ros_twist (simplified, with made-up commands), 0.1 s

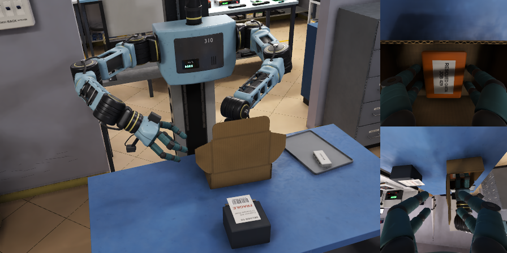R 601 -189 909, 14 78 -61, -98 18 0, 53, tips 19 -35 131, 19 35 131, -19 35 131, -19 -35 131. L 547 -3 750, 0 0 -100, 5 100 0, 85, tips 19 51 131, 19 -50 131, -19 -50 132, -19 50 131. Base. Camera 1437 -310 1461, -85 16 -50, 22 97 -7

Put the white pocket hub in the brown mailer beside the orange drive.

right_twist: {linear: {x: 0.000, y: 0.000, z: 0.000}, angular: {x: 0.00, y: 0.00, z: 0.00}}
right_gripper: {position: 0.053}
right_thumb: {thumb_x: 0.000, thumb_y: 0.000, thumb_z: 0.000}
right_index: {index_x: 0.000, index_y: 0.000, index_z: 0.000}
right_middle: {middle_x: 0.000, middle_y: 0.000, middle_z: 0.000}
right_ring: {ring_x: 0.000, ring_y: 0.000, ring_z: 0.000}
left_twist: {linear: {x: -0.001, y: 0.004, z: 0.136}, angular: {x: 0.00, y: 0.00, z: 0.00}}
left_gripper: {position: 0.085}
left_thumb: {thumb_x: 0.000, thumb_y: 0.000, thumb_z: 0.000}
left_index: {index_x: 0.000, index_y: 0.000, index_z: 0.000}
left_middle: {middle_x: 0.000, middle_y: 0.000, middle_z: 0.000}
left_ring: {ring_x: 0.000, ring_y: 0.000, ring_z: 0.000}
cmd_vel: {linear: {x: 0.000, y: 0.000}, angular: {z: 0.00}}
